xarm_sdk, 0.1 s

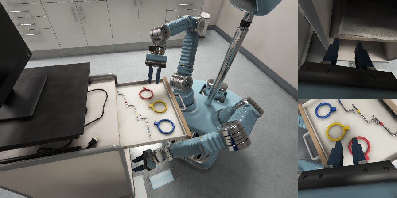R 338 -252 806, 65 28 -71, 40 -92 0, 24. L 590 -194 388, 54 -60 -59, -77 -64 -5, 40. Camera 812 22 1273, -58 -36 -73, -55 84 2
right.set_servo_cartesian([338.2, -251.9, 806.3, 180.0, -45.1, 23.5])
right.set_gripper_position(221)
left.set_servo_cartesian([590.1, -193.9, 388.3, -174.8, -53.8, -54.5])
left.set_gripper_position(362)

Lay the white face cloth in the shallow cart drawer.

right.set_servo_cartesian([338.3, -251.8, 806.1, 180.0, -45.1, 23.6])
left.set_servo_cartesian([605.9, -225.9, 379.2, -178.8, -58.3, -46.9])
